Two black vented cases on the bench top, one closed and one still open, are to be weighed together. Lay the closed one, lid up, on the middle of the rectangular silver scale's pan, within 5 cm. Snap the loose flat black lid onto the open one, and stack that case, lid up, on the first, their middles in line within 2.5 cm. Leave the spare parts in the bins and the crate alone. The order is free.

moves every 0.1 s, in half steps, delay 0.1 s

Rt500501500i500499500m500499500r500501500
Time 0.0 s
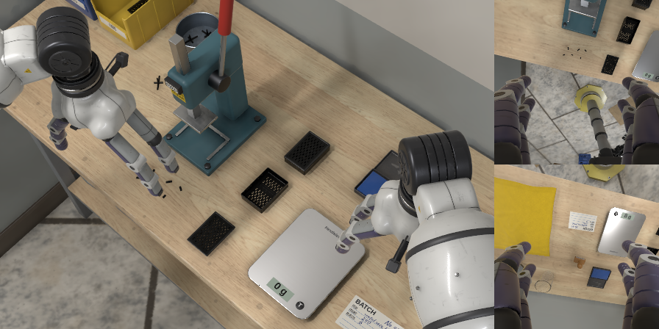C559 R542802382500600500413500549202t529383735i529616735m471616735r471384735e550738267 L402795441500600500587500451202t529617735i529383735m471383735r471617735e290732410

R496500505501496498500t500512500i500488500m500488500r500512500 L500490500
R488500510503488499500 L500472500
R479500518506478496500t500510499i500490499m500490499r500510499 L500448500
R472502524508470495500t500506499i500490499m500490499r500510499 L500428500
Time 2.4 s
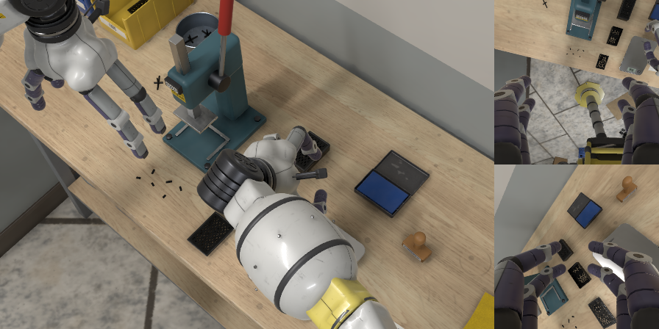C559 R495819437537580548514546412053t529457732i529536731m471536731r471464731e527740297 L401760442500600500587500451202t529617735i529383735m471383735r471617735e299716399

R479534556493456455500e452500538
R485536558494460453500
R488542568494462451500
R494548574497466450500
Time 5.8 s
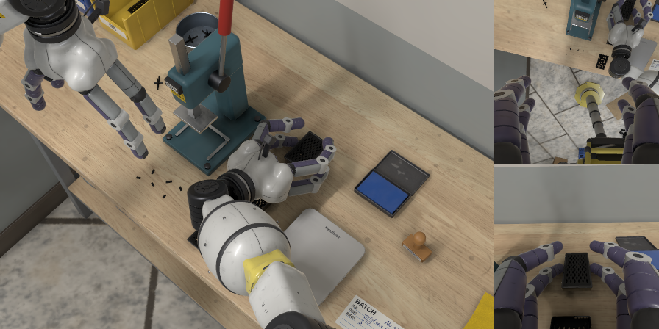C559 R499851478561540568574500433057t529458734i529541734m471544735r471456735e494764327 L402760442500600500587500451202t529617735i529383735m471383735r471617735e299716399

Rm500487497r500513497
hold
hold
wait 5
R498488499
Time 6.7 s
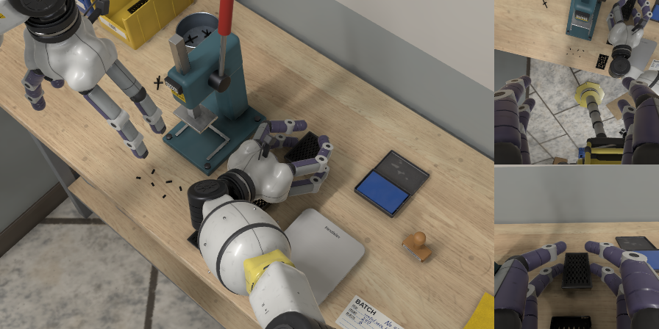C559 R499851478561541568574500433039t529466733i529531732m471543734r471457734e494764327 L401760442500600500587500451202t529617735i529383735m471383735r471617735e299716399

R498472499
R499450497
R500440487
R501450456e524440470
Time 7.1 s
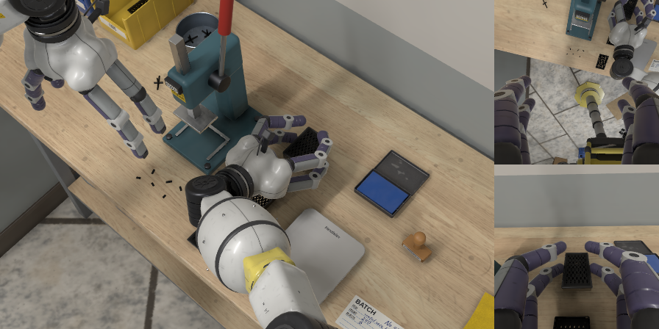C559 R499844478561540568574500433039t529466733i529531732m471543734r471457734e495761326 L401760442500600500587500451202t529617735i529383735m471383735r471617735e299716399

R501472422
R499488397
R501498392
R500502394e538454459
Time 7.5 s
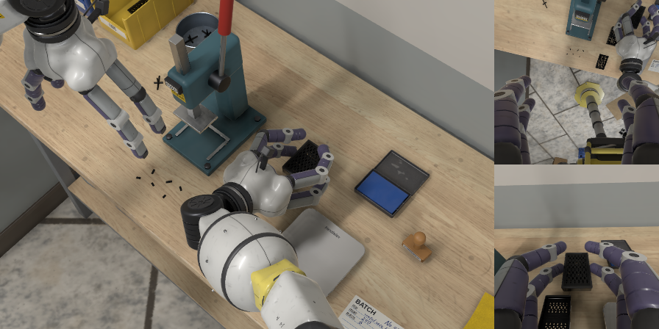C559 R498838460560540569575501434039t529466733i529530732m471543734r471457734e503749318 L402760442500600500587500451202t529617735i529383735m471383735r471617735e299716399

R502504394e531456460
R502502394e529460462 L500500500
R501502392e529464462
R501502392e526468463
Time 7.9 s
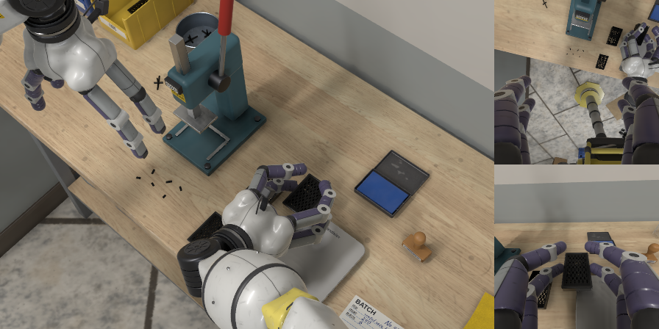C559 R498838438560540570576501434039t529466733i529530732m471543734r471457734e512739308 L401760442500600500587500451202t529617735i529383735m471383735r471617735e299716399

R500502396e524470464
R500502402e520474469
R501506415e515482478
R503518446
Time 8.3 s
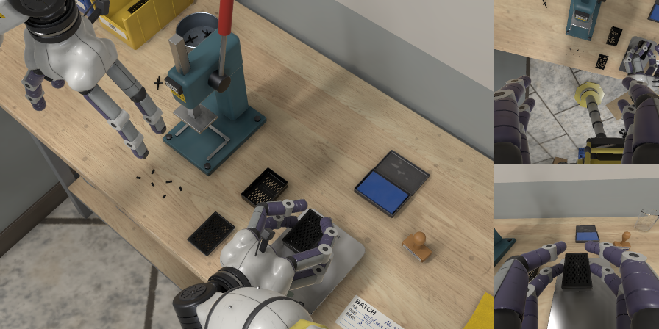C559 R498838416560540570575501434039t529466733i529530732m471543734r471457734e519733299 L402760441500600500587500451202t529617735i529383735m471383735r471617735e299716399

R503528475
R500522494
hold
hold
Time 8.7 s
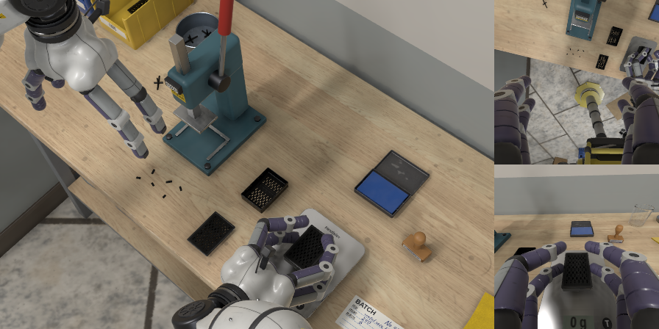C559 R498842411561540568575501433039t529466733i529530732m471543734r471457734e520734298 L402760442500600500587500451202t529617735i529383735m471383735r471617735e299716399

hold
hold
hold
hold
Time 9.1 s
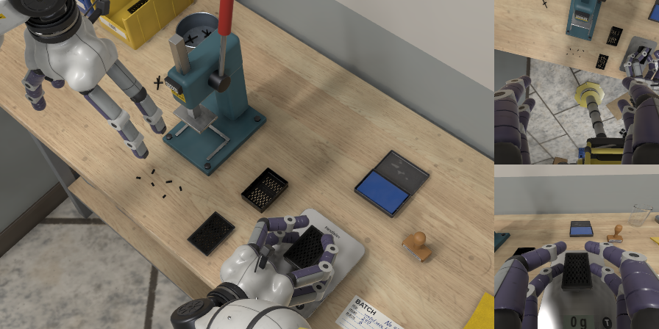C559 R498842411561541568574500433039t529466733i529530732m471543734r471457734e520734299 L402760442500600500587500451202t529617735i529383735m471383735r471617735e299716399

R500512500
R502524501
R502528501
R500520500i500501500
R498510499t500496500i500505501m500492498r500508498
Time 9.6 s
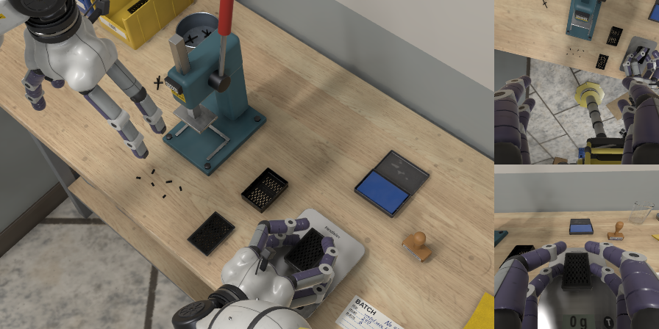C559 R498846411561541568574500433039t529466733i529530732m471543734r471457734e520736301 L402760442500600500587500451202t529617735i529383735m471383735r471617735e299716399

R500504500t500489502i500514503m500501500r500499500
Rt500485502i500518503m500507500r500493500
Rt500488501i500514501m500508500r500492500
Ri500508500
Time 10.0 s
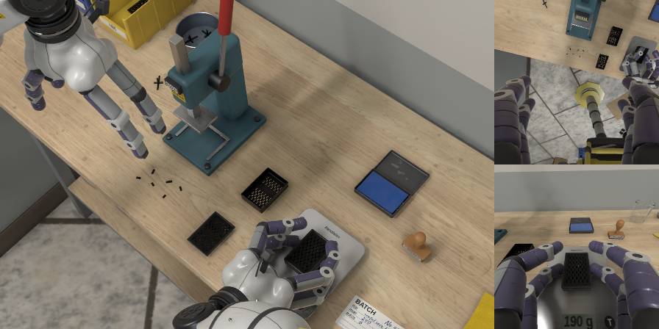C559 R498847411561540568574500433062t529455734i529543734m471545734r471455734e520737301 L402760442500600500587500451202t529617735i529383735m471383735r471617735e299716399

Rt500498500i500503500
R500498500i500499500m500499500r500501500
R500484500t500503500i500495500m500495500r500506500
R496466501t500502500i500499500m500498500r500502500e494474487
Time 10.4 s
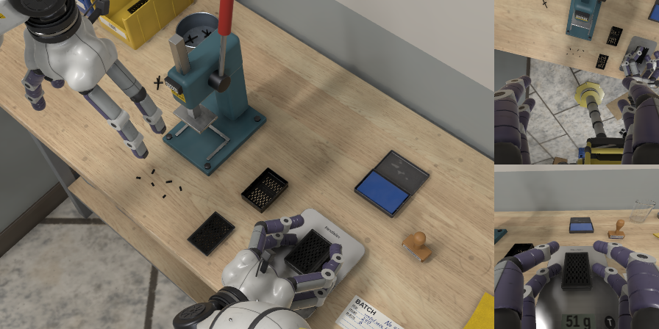C559 R498847411561541568574500433076t529449734i529550734m471551734r471449734e520737301 L402760442500600500587500451202t529617735i529383735m471383735r471617735e299716399

R476454506501500498500t500504499i500496499m500496499r500504499e479468494
R453456513501500496500t500500501i500501500m500501500r500499500e464476510
R427476520504500495500t500499501e441494538
R407492528506500494500e421510559
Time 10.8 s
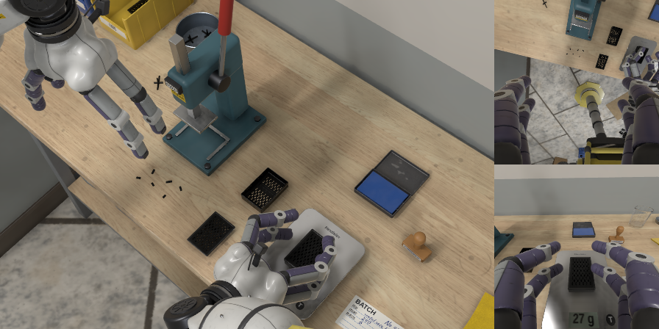C559 R494839412561540568574500433069t529452734i529547734m471547734r471453734e516732300 L402760441500600500587500451202t529617735i529383735m471383735r471617735e299716399

R400502530506502494500e412520566
R394504529507500492500e407524564
R396504528509500493500e406526559
R394504527509498493500e406528553
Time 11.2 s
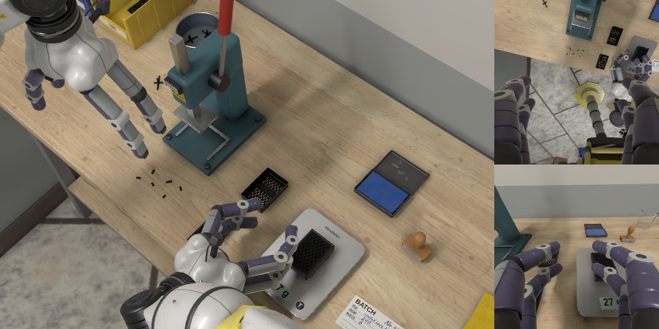C559 R474838418563534569574499433072t529451735i529548734m471549734r471452734e499735313 L402760442500600500587500451202t529617735i529383735m471383735r471617735e299716399

R395502530508498495500e406526547
R401506528506498494500
R415516522506498494500
R430532517506498496500e449554535
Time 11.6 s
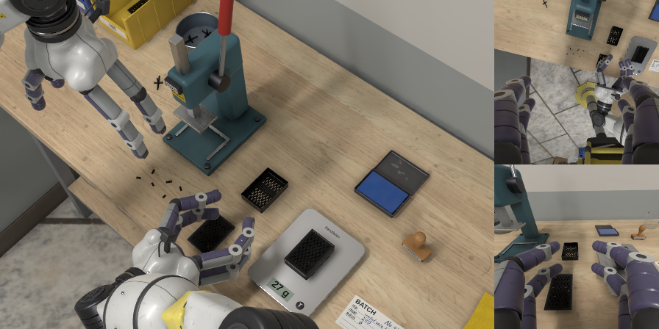C559 R452838424565528571574500432072t529451735i529548734m471549734r471452734e479741323 L402760442500600500587500451202t529617735i529383735m471383735r471617735e299716399

R462538512r500499500e492568529
R490534505e511550517
R502520501e511522506
hold
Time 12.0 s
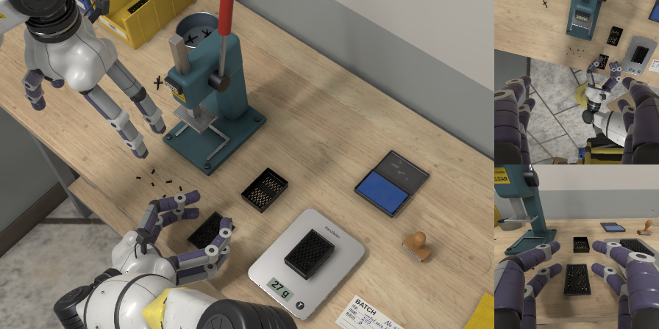C559 R442845427566525571573500432072t529451735i529548734m471549734r471451734e473753329 L402760442500600500587500451202t529617735i529383735m471383735r471617735e299716399

hold
hold
hold
hold
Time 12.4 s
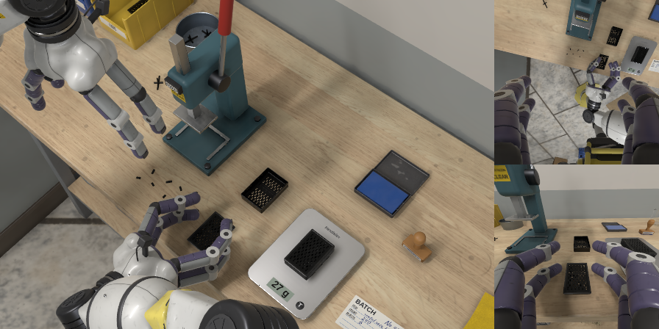C559 R442846427565525572574500433072t529451735i529548734m471549734r471451734e473753329 L402760442500600500587500451202t529617735i529383735m471383735r471617735e299716399

hold
R501514498
R501526498
R499530497
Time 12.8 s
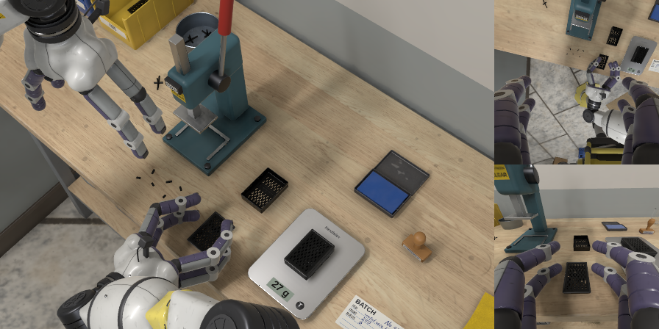C559 R442848427565525572574500433072t529451735i529548734m471549734r471451734e474754330 L402760441500600500587500451202t529617735i529383735m471383735r471617735e299716399

R498524499
R498520499501498498500
R500518500
R500510500500500500500
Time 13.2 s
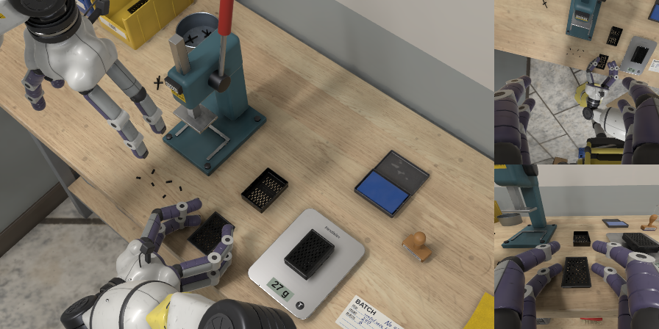C559 R442852426565523572574500433072t529451735i529548734m471549734r471451734e472758331 L402760441500600500587500451202t529617735i529383735m471383735r471617735e299716399

hold
hold
R502506501t500511499i500490500m500489500r500511500
R501504503t500504499i500497500m500497500r500503500
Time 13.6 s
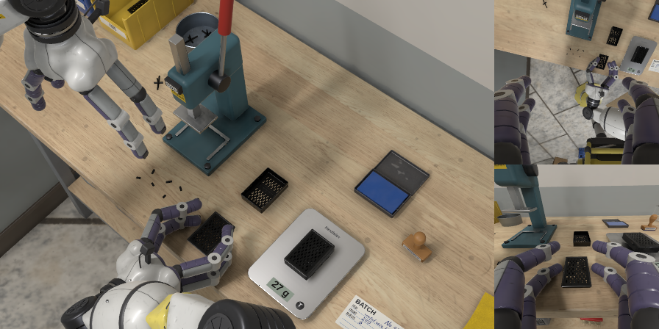C559 R442852426565523572574500433071t529451735i529548734m471549734r471452734e472758331 L402760441500600500587500451202t529617735i529383735m471383735r471617735e299716399

Rt500503499i500496499m500495499r500505499
R502504501t500502499i500497499m500495499r500505499
R502504501t500504500i500496500
hold
